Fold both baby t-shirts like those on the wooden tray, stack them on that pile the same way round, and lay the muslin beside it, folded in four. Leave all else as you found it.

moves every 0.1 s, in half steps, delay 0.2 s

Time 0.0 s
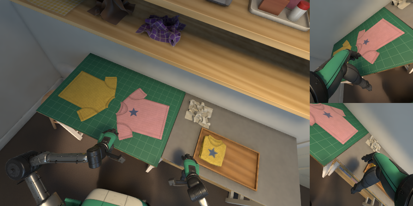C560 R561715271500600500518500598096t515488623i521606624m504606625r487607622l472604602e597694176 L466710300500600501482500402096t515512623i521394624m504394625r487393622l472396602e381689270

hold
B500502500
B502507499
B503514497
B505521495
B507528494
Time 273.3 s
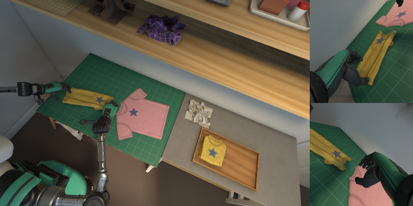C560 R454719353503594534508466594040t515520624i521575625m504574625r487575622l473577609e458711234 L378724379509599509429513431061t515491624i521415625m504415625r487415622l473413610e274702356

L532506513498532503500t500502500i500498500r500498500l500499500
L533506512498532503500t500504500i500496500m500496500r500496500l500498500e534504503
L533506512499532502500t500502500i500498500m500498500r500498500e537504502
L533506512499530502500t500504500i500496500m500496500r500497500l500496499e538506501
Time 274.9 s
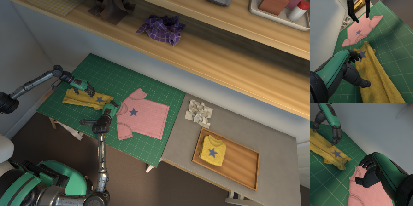C560 R454719353503594534508466594040t515520624i521575625m504574625r487575622l473577609e458711234 L406735388501600499401501515084t515502624i521404625m504404625r487403622l473406607e315707350

L501532503
L500532500
L500530500
L500518500
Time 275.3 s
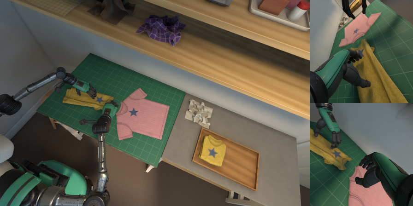C560 R454719353503594534508466594040t515520624i521575625m504574625r487575622l473577609e458711234 L407741389500600500401500517084t515502624i521404625m504404625r487403622l473406607e317709350

hold
hold
hold
L498502499499500497500
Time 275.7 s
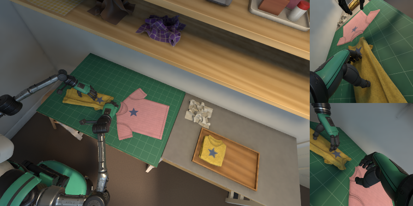C560 R454719353503594534508466594040t515520624i521575625m504574625r487575622l473577609e458711234 L407745389500600500401500517084t515502624i521404625m504404625r487403622l473406607e316712350

L498508499500500493500
L498512499
L500508500499500497500
L500506500
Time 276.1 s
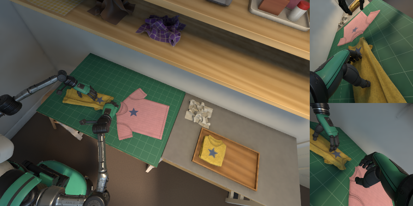C560 R454719353503594534508466594040t515520624i521575625m504574625r487575622l473577609e458711234 L407746389503600500401503517084t515502624i521404625m504404625r487403622l473406607e314713351

L500504500
L500506500
hold
L498506499
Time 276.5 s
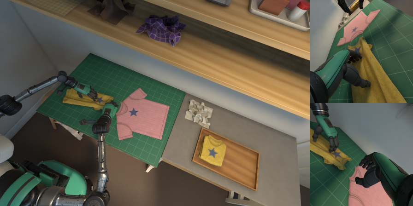C560 R454719353503594534508466594040t515520624i521575625m504574625r487575622l473577609e458711234 L407748389504600500402504517084t515502624i521404625m504404625r487403622l473406607e313715351

hold
L500504500
L500504500i499500500
Lt501501500
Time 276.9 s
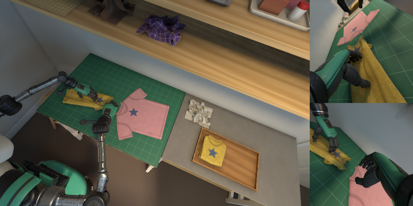C560 R454719353503594534508466594040t515520624i521575625m504574625r487575622l473577609e458711234 L407748389504600500402504517084t515502624i521404625m504403625r487403622l473406607e313715352

hold
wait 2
L500504500499502504500
L500504500501502506500t500496500i500503500m500501500r500504500l500501500
L497506501t500486501i500507501m500504500r500506500
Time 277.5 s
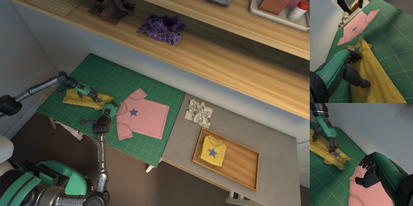C560 R454719353503594534508466594040t515520624i521575625m504574625r487575622l473577609e458711234 L407749389504600500402504517085t515503624i521403625m504403625r487403622l473406607e313715352

L494506501t501475500i500513501m500507500l499501501
L494504501499500502500t502468498i500519501m500511500r500505500l499500500
L494506501t502472496i500519500m500512500r500505500l499502500
L494506501i500518498m500513499r500509500l500508501
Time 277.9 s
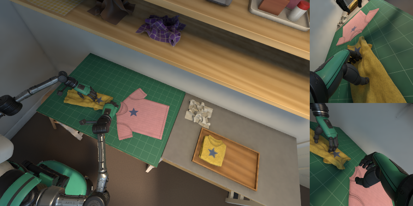C560 R454719353503594534508466594040t515520624i521575625m504574625r487575622l473577609e458711234 L406749389502600500402502518063t515486625i520409626m504407625r487409622l473409609e314715351

L492506502t500495498i500511498l500506501
L492506502t499511501i500501499m500501500r500502500l500501500
L492506502t498519503i501496501m500499501r500501500l500501500
L492506502t498524503i501490501m500494502r500496500l500497500
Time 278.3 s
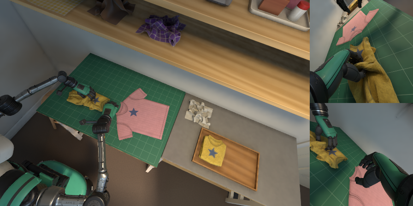C560 R454719353503594534508466594040t515520624i521575625m504574625r487575622l473577609e458711234 L405749389502600500402502518028t517465622i520425625m504421624r487418622l473416610e313715352

L492506502t499513501i501496501m500500501r500501500l500501500
L494506501t500508500i500495500m500499500r500499500l500499500
L494506501t500501500i500499500m500503500r500503500l500502500
L494506501
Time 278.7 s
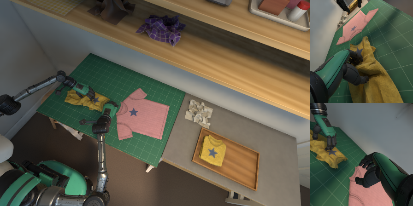C560 R453719353503594534508466594040t515520624i521575625m504574625r487575622l473577609e458711234 L404748389502600500402502518056t515488625i521419626m504416625r487416622l473415610e311715352

L494506501t500499500m500501500r500504500l500504500
L493506500t501488499i500506500m500503500r500505500l500505500
L492506502t502476496i500513499m500506499
L492508502t502468492i500518497m500510498
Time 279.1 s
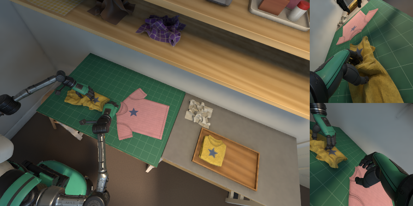C560 R454719353503594534508466594040t515520624i521575625m504574625r487575622l473577609e458711234 L403748389502600500402502518056t515488625i521417625m504417625r487419622l473418610e310716353

Lt502473492i500519497m500511498r500505500l500505500
L494506501t501487496m500509499r500508500l500508500
L492504502t500499501m500506500r500509500l500509500
L492506502t499506504i500503500m500504501r500508500l500508500
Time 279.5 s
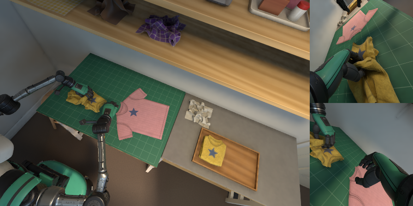C560 R454719353503594534508466594040t515520624i521575625m504574625r487575622l473577609e458711234 L402749389502600500402502518010t517455617i521434623m504427623r487425622l473423610e309716353

L493506500t499507504i500501501m500502501r500504500l500504500
L493506500t499511503i500498501m500500501r500500499l500500499
L492508502t499513503i500496501m500500501
L492508502t499512503i500496501r500498500l500498500
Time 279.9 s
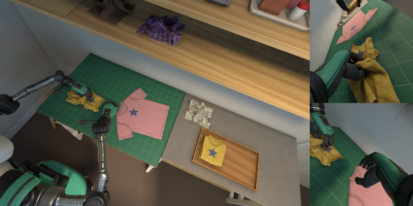C560 R454719353503594534508466594040t515520624i521575625m504574625r487575622l473577609e458711234 L401749390502600500402502518012t516461621i521436624m504432624r487433622l473432610e308716353

L492508502t499505502i500497501m500499501r500502500l500502500
Lt500494499i500501500m500501500r500504500l500503500
L493508503t502482495i500507499m500504499
L492508502t503473490i500513496m500508497l500502500
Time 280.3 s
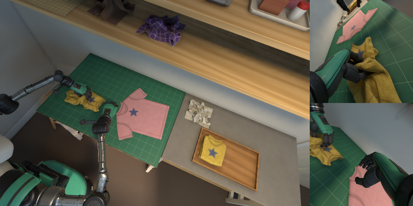C560 R454719353503594534508466594040t515520624i521575625m504574625r487575622l473577609e458711234 L400748390502600500402502518027t515472624i521432625m504430625r487433621l473431609e307717354

L492506502t503476490i500514496m500508498
L492506502i500511496m500506498r500502500l500502500
L492506502t502488495i499512497l500502500
L492506502t502487494m500504499r500503500l500503500
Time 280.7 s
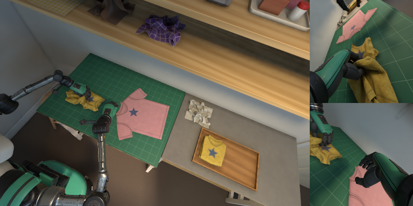C560 R454719353503594534508466594040t515520624i521575625m504574625r487575622l473577609e458711234 L399749390502600500402502518002t516454619i521437624m504437623r487436621l473434609e306717354

L492506502i499513497
Lt502486494i500514496m500505500r500503500l500503500
L494506501t502485493
L494506501i500515495m500505499r500502500l500502500
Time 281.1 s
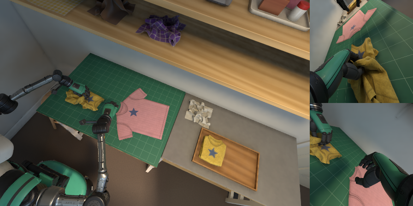C560 R454719353503594534508466594040t515520624i521575625m504574625r487575622l473577609e458711234 L398749390502600500402502518000t516453619i521437624m504438623r487439621l473437609e305717355

Lt502484492i499516495m500505498r500502500l500502500
hold
Lm501505498
Lt502483492m501506498r500501500l500501500
hold
Li499516494r500501500
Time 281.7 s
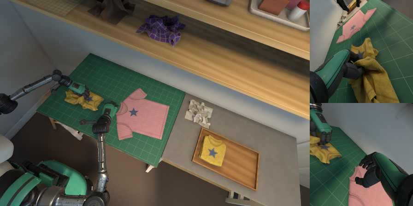C560 R454719353503594534508466594040t515520624i521575625m504574625r487575622l473577609e458711234 L398748390502600500402502518000t516454620i521438625m504439624r487442621l473440609e304717355

Lt502482491i499517494r500501500
Ll500501500
Lr500501500
L499496502
L499490502
L499484502
L500472500
L499464497m500507498r500501500
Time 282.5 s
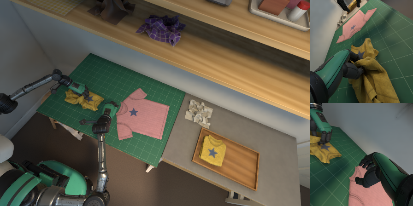C560 R454719353503594534508466594040t515520624i521575625m504574625r487575622l473577609e458711234 L397748390502600500402502518000t516453620i521438625m504439624r487443622l472441609e305717355

L502462497
L501466498
L501472498i500518494
L500480500t503481491
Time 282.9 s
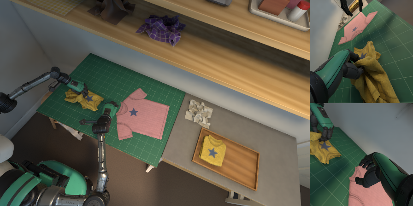C560 R454719353503594534508466594040t515520624i521575625m504574625r487575622l473577609e458711234 L398741390502600500402502518000t516453621i520438625m504440625r487443622l473442609e306713354

Ll500501500
Lt502480490m500507497r500501500
Li498518493
Ll500501500
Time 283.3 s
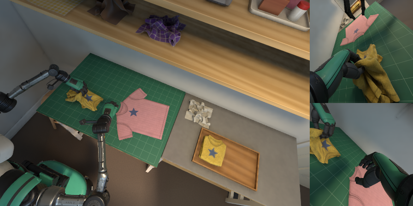C560 R454719353503594534508466594040t515520624i521575625m504574625r487575622l473577609e458711234 L398737390501600500402501518000t517454621i522438626m504440625r487444622l472442609e307711354

Lr500501500
Lm501507497
R497498501 L501490498500498500500
R495496504501498503500 L501474498499494497500
R493492507502498504500 L501458498499492494500
R491490511504498505500 L500452500499490494500
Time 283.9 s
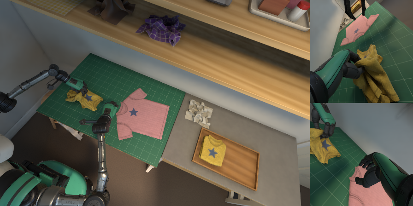C560 R453719353502594534508466594040t515520624i521575625m504574625r487575622l473577609e458711234 L398736390502600500401502517000t517453621i521438626m504441625r487445622l472443609e307711354

R488488511503496507500 L500448500500490493500
R488490511503496507500 L501444498498488492500
R487488513505496508500 L503444499499486490500e484478502
R486488515505496508500 L502450501499484490500e482478502
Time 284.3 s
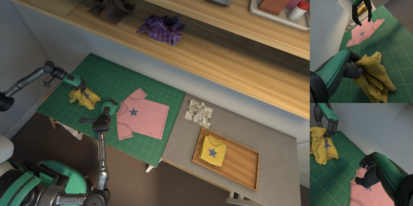C560 R451717356498593536507465593040t515520624i521575625m504574625r487575622l473577609e458711236 L398726390507600499401507509000t516453621i521438626m504441625r487445622l472443609e306708354

R486486515505496508500 L500458500499480490500
R485486516505494508500 L500464500500478488500
R485486516506494509500 L502470501500478486500
R484486518506494509500 L501472503500476486500
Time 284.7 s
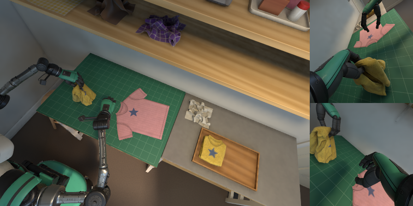C560 R448714359491592539506462592040t515520624i521575625m504574625r487575622l473577609e458710239 L399715390514599500401514496000t516453621i521438626m504441625r487445622l472443609e303704354

R485484519506496509500 L502472501499474487500
R484484518506494509500 L502472501499474487500
R484484518506494509500 L502474504500474486500
R484486518505494508500 L502476504498472484500
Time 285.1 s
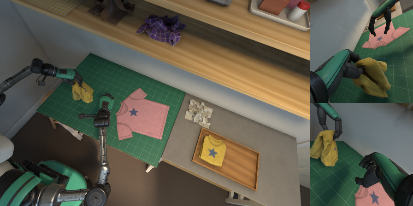C560 R445711363484589542505458591040t515520624i521575625m504574625r487575622l473577609e458710242 L400709391523597503405524479000t516453621i521438626m504441625r487445622l473443609e297704356

R484484518503494509500 L501478506498470484500
R484484518505494510500 L502482504500470486500
R485486516506494509500 L502486504502472487500
R485488516505494508500 L502488504502472487500
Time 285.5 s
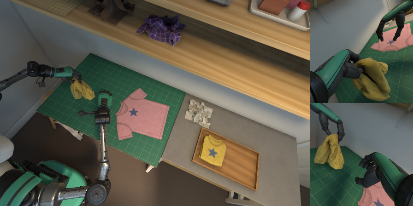C560 R441708367476587544504456590040t515520624i521575625m504574625r487575622l473577609e458711246 L401704393533594509415533459000t516453621i521438626m504441625r487445622l473443609e292703356

R487488516505496508500 L501490506502472487500
R487488516506496506500 L502492504502474487500
R489488514504496505500 L502494504502476487500e491492499
R488488511503496507500 L502496504502476489500
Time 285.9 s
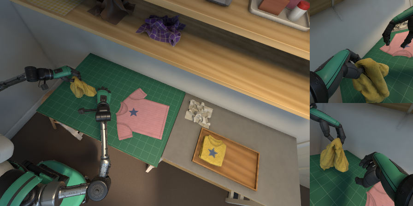C560 R438705371469584546503453588040t515520624i521575625m504574625r487575622l473577609e457711250 L402702394539590517429542444000t515453621i521438626m504441625r487445622l473443609e289702357

R489490510503496507500 L502498504504478491500
R492492509502496504500 L502500504503482492500
R494494506 L502500501502486494500
R496496502502498501500
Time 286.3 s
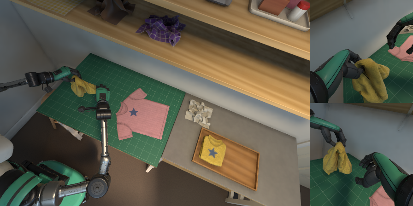C560 R435703373465581547502451587040t515520624i521575625m504574625r487575622l473577609e457711253 L402701395543586526443548434000t515453621i521438626m504440625r487445622l473443609e288701357

hold
L500498500
hold
hold
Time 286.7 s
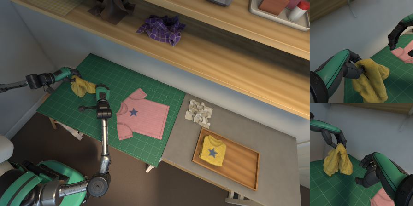C560 R435702374463581547501450587040t515520624i521575625m504574625r487575622l473577609e457711254 L403701395543586528447550431000t515453621i521438626m504440625r487445622l473443609e289702357

hold
hold
hold
hold
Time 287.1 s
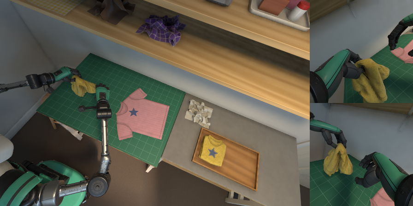C560 R435702374463581547501450587040t515520624i521575625m504574625r487575622l473577609e457711254 L403701396543586528447550432000t515453621i521438626m504440625r487445622l473443609e289702357

hold
hold
hold
hold
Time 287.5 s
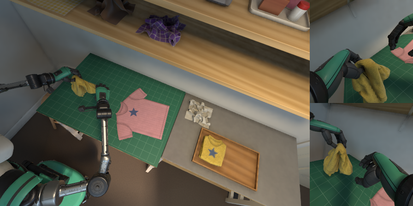C560 R435702374464581547501450587040t515520624i521575625m504574625r487575622l473577609e457711254 L403701396543586528447550432000t515453621i521438626m504440625r487445622l473443609e289702357

hold
hold
hold
hold
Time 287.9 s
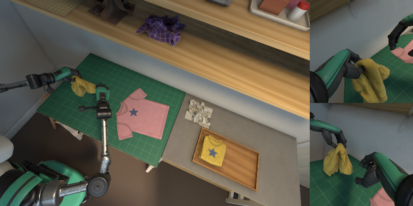C560 R435702374464581547501450587040t515520624i521575625m504574625r487575622l473577609e457711254 L403701396543586528447550432000t515453621i521438626m504440625r487445622l473443609e289702357

hold
hold
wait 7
R501500503496500507500t500499500i500501500m500501500r500501499l500501500
R503502507491502513500t500498500i500502500m500502500r500502499l500503500
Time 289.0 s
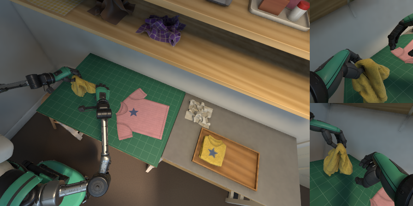C560 R435702374464581547501450587040t515520624i521575625m504574625r487575622l473577609e457711254 L403701396543586528447550432000t515453621i521438626m504440625r487445622l473443609e289702357

R505502510489502517500t500496500i500504500m500504500r500504500l500504500
R504502512489502517500t500497500i500502500m500502500r500502500l500502500
R504504512487502520500t500495500i500504500m500504500r500504500l500504500
R501508513488502523500t500498500i500502500m500502500r500502500l500502500
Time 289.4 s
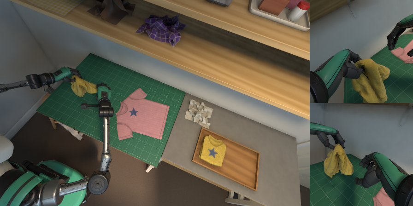C560 R435703376456579542506456590045t515517624i521577626m504577625r487578622l473580609e456711256 L403701396543586528447550432000t515453621i521438626m504440625r487445622l473443609e289702357

R500510514488504523500t500495500i500504500m500505500r500504500l500505500e496498514
R499512516488506523500t500498500i500502500m500502500r500502500l500502500e496496514
R499512516489506524500t501495500i500505500m500505500r500505500l500504500
R497516515489506524500t501498500i500502500m500502500r500502500l500501500
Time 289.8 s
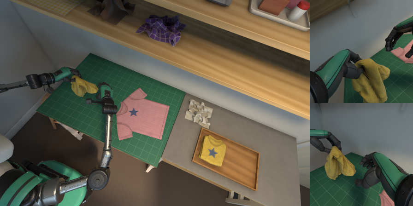C560 R435705378444575536515466593053t514513624i521581626m504581625r487581621l473584610e455711260 L403701396543586528447550432000t515453621i521438626m504440625r487445622l473443609e289702357

R493518515489508524500t500497500i500503500m500503500r500503500l500503500
R490520515489508521500t500498500
R490520515490508520500
R489520514491508518500l500501500
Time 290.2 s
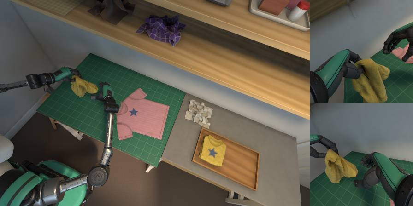C560 R434708382433567533524478594059t515510624i521584626m504584625r487585621l473588610e455712263 L403701396543586528447550432000t515453621i521438626m504440625r487445622l473443609e289702357

R485522512492508516500l500499500
R483522511491508513500l500499500
R481522511492508512500
R478522512492506509500l499500500
